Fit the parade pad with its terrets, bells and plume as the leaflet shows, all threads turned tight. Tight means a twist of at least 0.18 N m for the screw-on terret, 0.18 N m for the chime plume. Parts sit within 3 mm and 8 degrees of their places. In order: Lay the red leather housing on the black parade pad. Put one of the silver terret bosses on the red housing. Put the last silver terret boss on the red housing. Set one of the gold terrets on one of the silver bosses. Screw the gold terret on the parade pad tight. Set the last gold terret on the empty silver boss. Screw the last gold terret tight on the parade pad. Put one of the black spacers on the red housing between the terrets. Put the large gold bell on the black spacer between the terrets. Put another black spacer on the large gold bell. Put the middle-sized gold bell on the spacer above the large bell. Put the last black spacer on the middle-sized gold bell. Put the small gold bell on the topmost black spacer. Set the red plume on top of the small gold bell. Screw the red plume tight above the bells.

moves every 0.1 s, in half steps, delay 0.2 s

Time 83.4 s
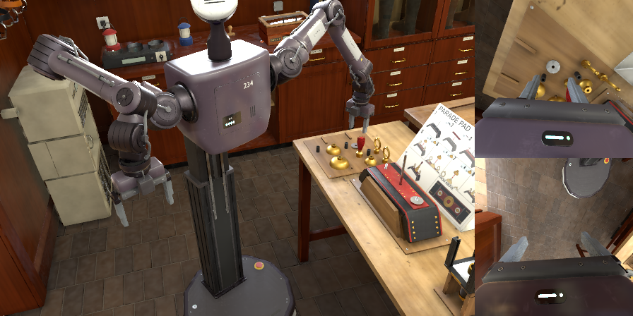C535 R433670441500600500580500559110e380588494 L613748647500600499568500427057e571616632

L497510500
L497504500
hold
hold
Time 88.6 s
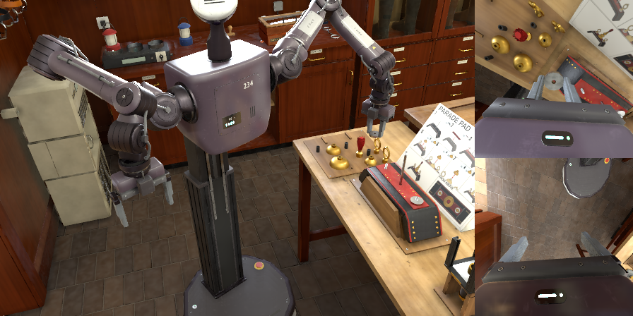C535 R433670441500600500580500559110e380588494 L616722594500600500568500427038e568605629

L503504416
L501514433
L500522449
L501526469
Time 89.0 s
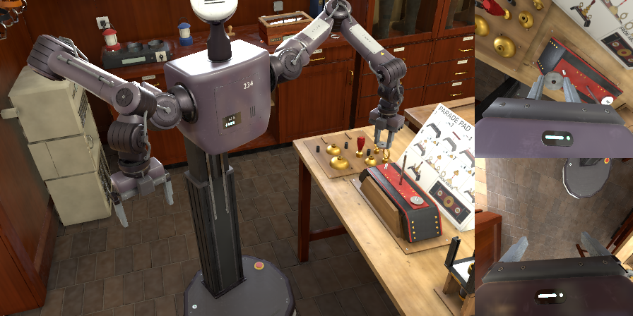C535 R433670441500600500580500559110e380588494 L617721573500600500568500427038e578615625

L501526484
L498518493
L496510499
L496504502
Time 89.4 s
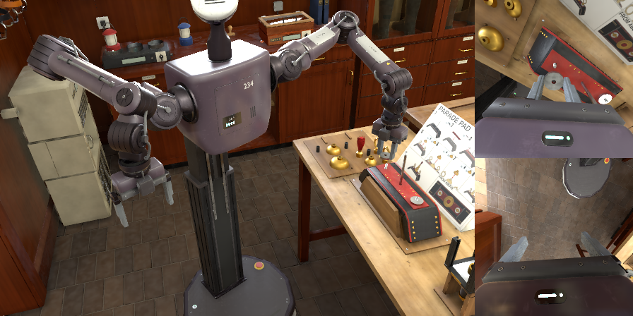C535 R433670441500600500580500559110e380588495 L617727565500600500568500427038e583624622

hold
L499498501
hold
hold
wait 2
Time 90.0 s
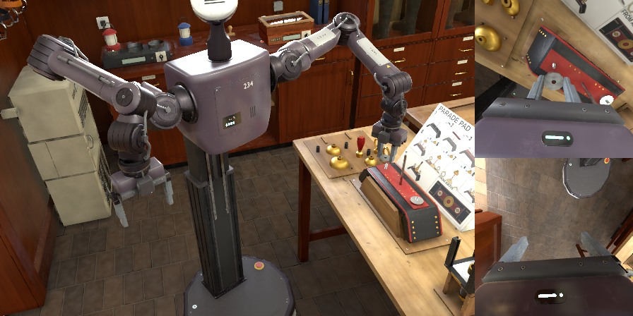C535 R433670441500600500580500559110e380588495 L617728565500600500568500427038e584625622

L505502507
L511506512
L511512515
L511516515
L508520510
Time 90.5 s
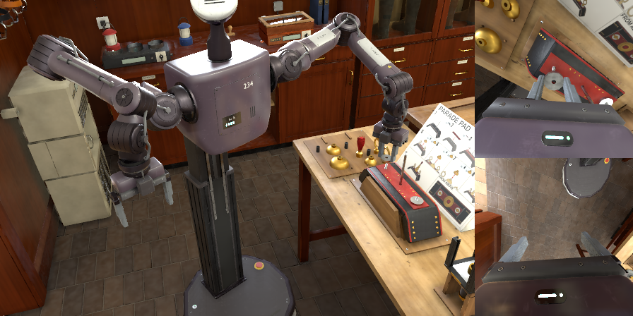C535 R433670441500600500580500559110e380588495 L619729566500600500568500427038e584625622

L502522504
L499520501
L497514500
L497510500
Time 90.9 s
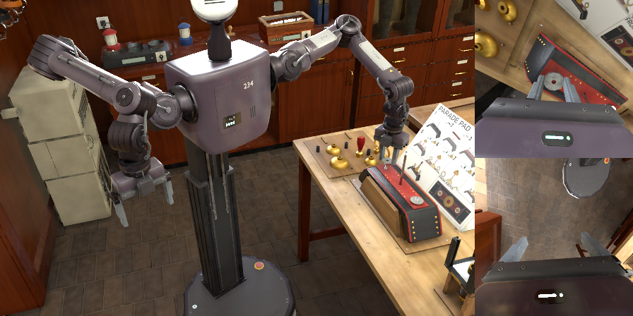C535 R433670441500600500580500559110e380588495 L621734568500600500568500427038e585627621

L497506500
L497502500
hold
hold
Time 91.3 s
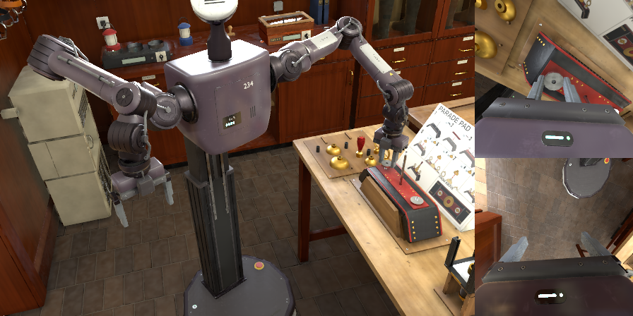C535 R433670441500600500580500559110e380588495 L621737568500600500568500427038e585628621

L499502501
L499508501
L497512500
L497512500
L499510501
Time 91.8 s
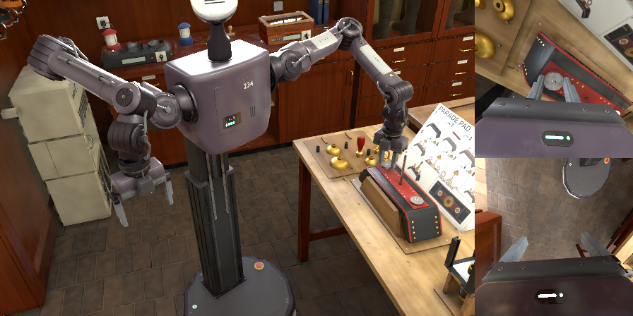C535 R433670441500600500580500559110e380588495 L621738568500600500568500427038e586629620

L499506501
hold
hold
hold
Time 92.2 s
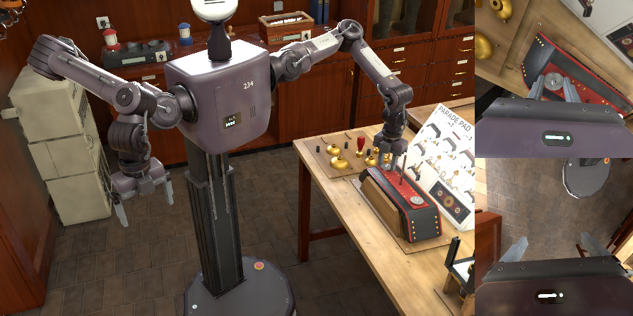C535 R433670441500600500580500559110e380588495 L621741568500600500568500427038e586631620

L499500501500500500519
hold
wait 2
L497498500
hold
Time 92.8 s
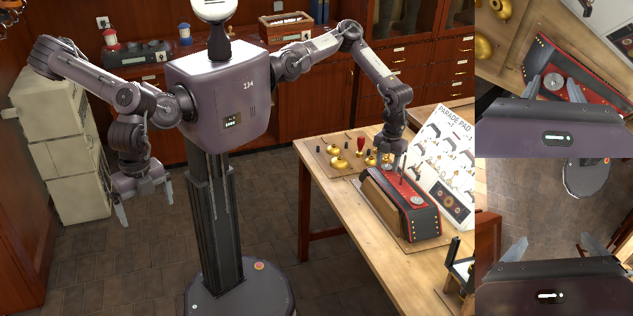C535 R433670441500600500580500559110e380588494 L621741568500600500568500427057e586631620

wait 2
L497492503
L497484503
L499472501500498500500
L500460506500496500473
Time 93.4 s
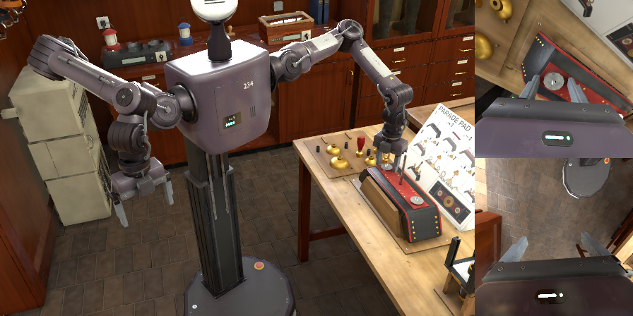C535 R433670441500600500580500559110e380588495 L621740568500600500568500427057e586630620

L502458518500488500500
L507460534500478500500
L513470549500468500500
L519482563500458500500
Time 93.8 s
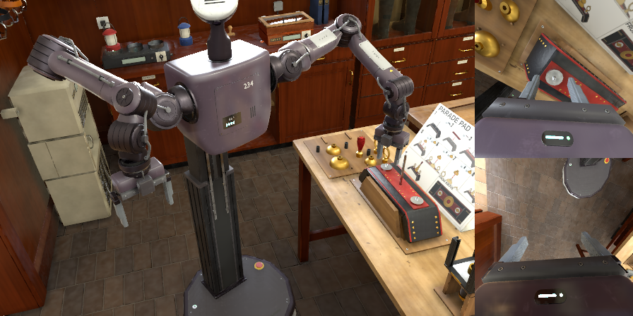C535 R433670441500600500580500559110e380588495 L621733570500600500571500430057e584625622

L524502578500448500500
L527518589500440500500
L529526596500436500500
L529530593500438500500
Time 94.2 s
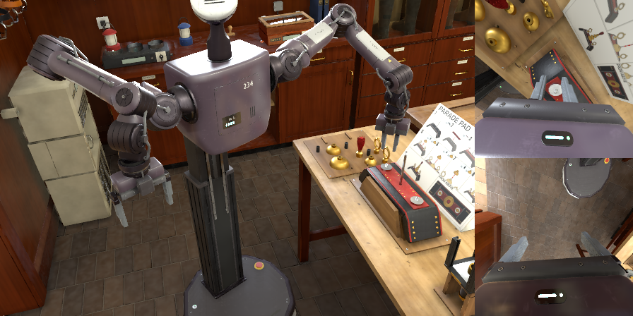C535 R433670441500600500580500559110e380588495 L625730583500600500590500456030e580618624

L526530585501444499500
L521528575501450499500
L517528561499458499500
L512528546499468499500
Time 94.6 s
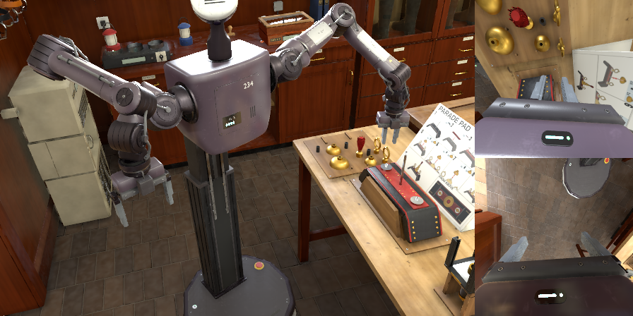C535 R433670441500600500580500559110e380588494 L632736603500600500600500501030e579618625

L507524528501480499500
L502518515501490499500
L500514508
L497510503
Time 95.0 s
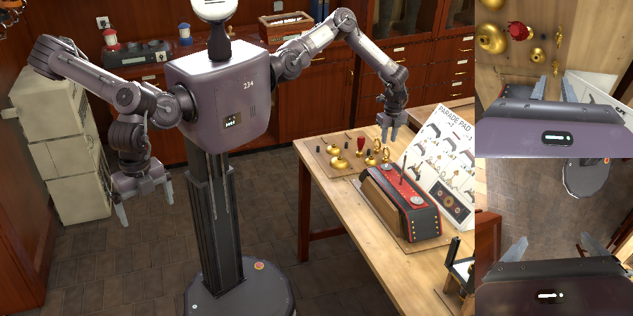C535 R433670441500600500580500559110e380588494 L636743614500600500596500526030e580622625

L497504500500500500500
hold
hold
hold
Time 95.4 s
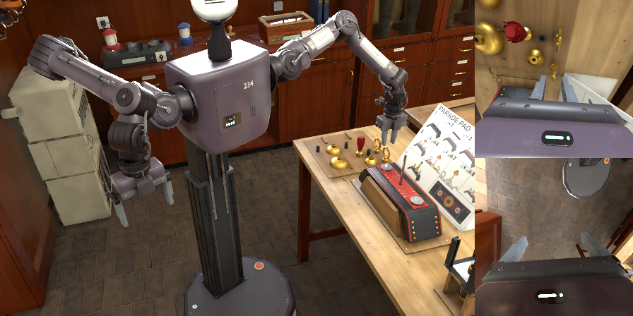C535 R433670441500600500580500559110e380588494 L636745615500600500596500528030e581624625

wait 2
L497500500500502500500
L497502500500506500500
L497506500500510500500
L497512500500512500500
L497520500500508500500
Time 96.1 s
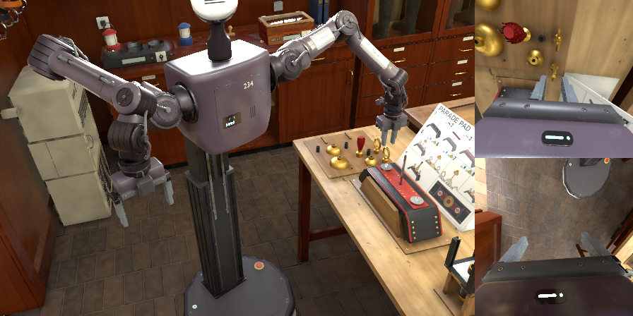C535 R433670441500600500580500559110e380588494 L636746615500600500597500525030e581624624

L497528500500506500500
L497540500
L497550500
L499546501
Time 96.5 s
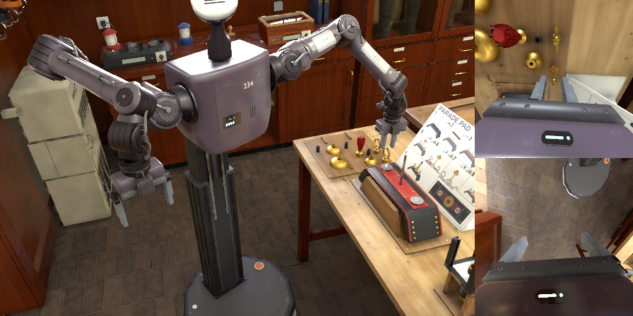C535 R433670441500600500580500559110e380588494 L636752615500600500598500519030e583627623

L499538501
L497524500
L497512500
L496504502
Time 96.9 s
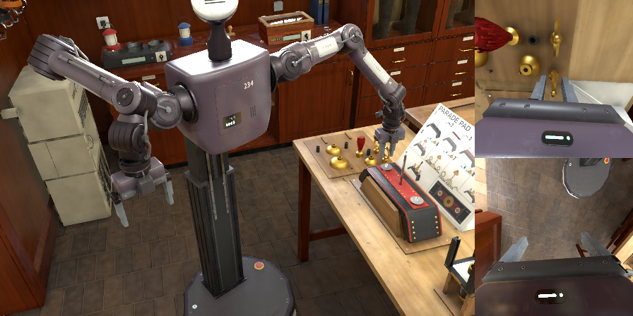C535 R433670441500600500580500559110e380588494 L636762615499600500598501519030e586634621

hold
hold
L499498501501500499470
hold
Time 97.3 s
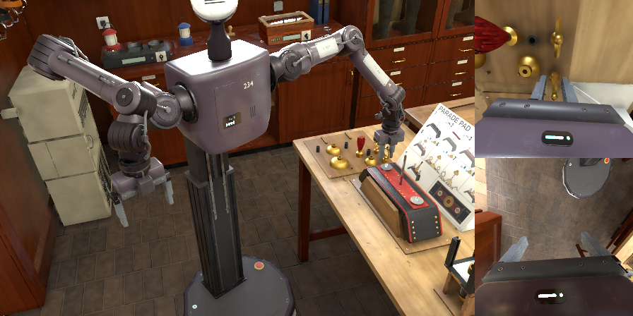C535 R433670441500600500580500559110e380588494 L636763615500600500598500519030e586636621

hold
hold
hold
hold
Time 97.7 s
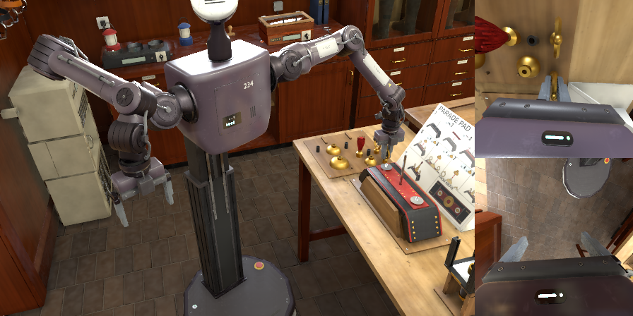C535 R433670441500600500580500559110e380588494 L636763615500600500598500519009e586636621

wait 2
L499494499
L499486499
L497474500
L496462499
L497444495
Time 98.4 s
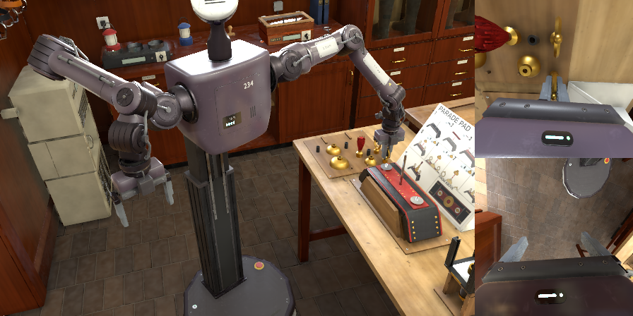C535 R433670441500600500580500559110e380588494 L636762615500600501598500519008e586635621

L498432487499498501500
L497424476
L497420465500498500500e477464517
L496420453500496500500
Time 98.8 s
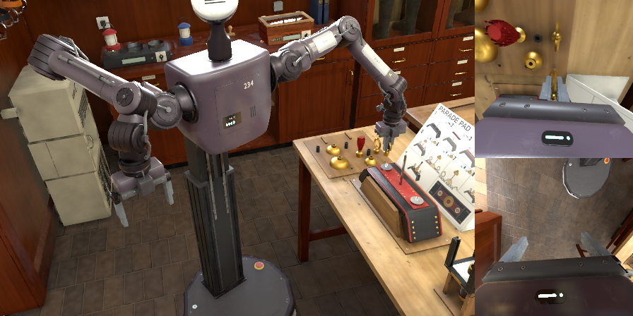C535 R433670441500600500580500559110e380588494 L636751613500600500598500519008e583627623

L495424439500494500500
L495430428500494500500
L494436420500494500500
L494442417500494500500
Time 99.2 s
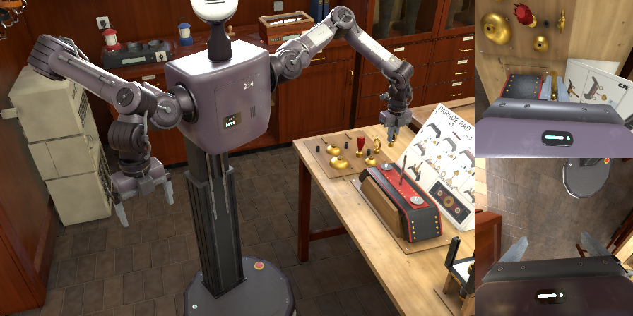C535 R433670441500600500580500559110e380588494 L636734603500600500597500522008e579620626

L494446414499492501500
L494448411499492501500
L495452415500494500500e525532482
L495464437500496500500e523520478
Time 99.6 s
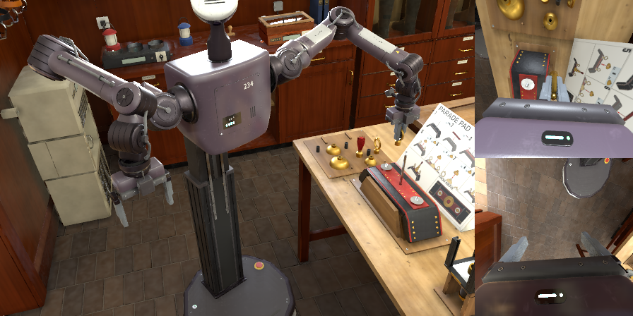C535 R433670441500600500580500559110e380588494 L635721585500600500596500528008e580622625

L494476459500496500500
L496480469
L497480470499498499500e513518485
L497482473e513504482
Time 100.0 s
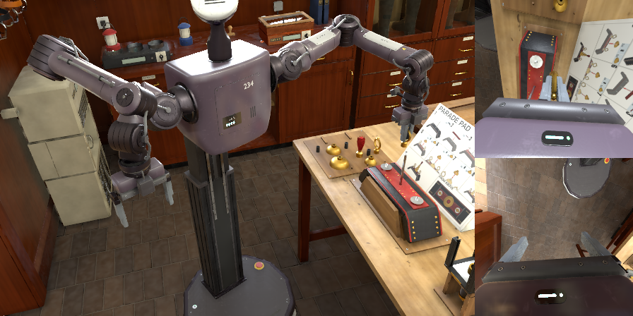C535 R433670441500600500580500559110e380588495 L634713570500600500595500531008e585627621

L497480470500496500500e513492479
L495478466e513484477
L495478463500498500500e513476474
L497474462499498499500e510460471
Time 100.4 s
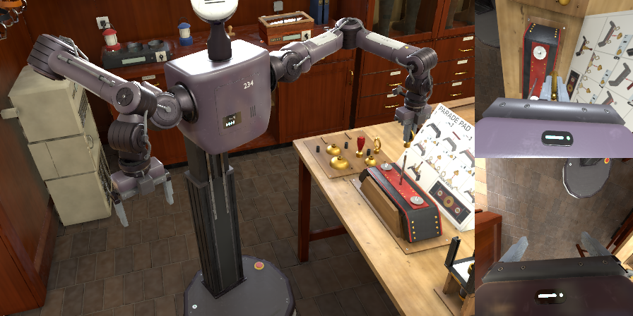C535 R433670441500600500580500559110e380588495 L634709563500600500594500534008e587627618

L494476462499496499500e507448466
L495470452499496499500e505432453
L496458432499494501500e503416430
L495450415499494501500e505426416
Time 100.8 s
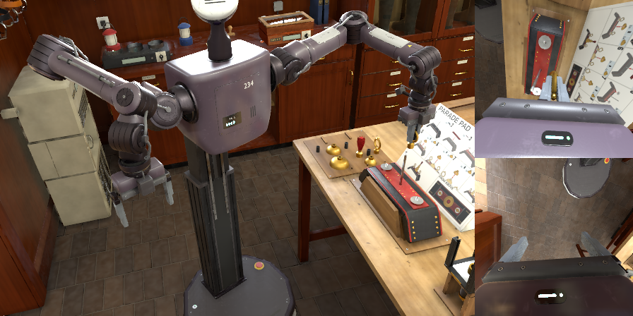C535 R433670441500600500580500559110e380588495 L634704555500600500593499536008e589619611

L494454408500494500500e504448418
L492468410499492499500
L494488420499492499500
L496512432499494499500
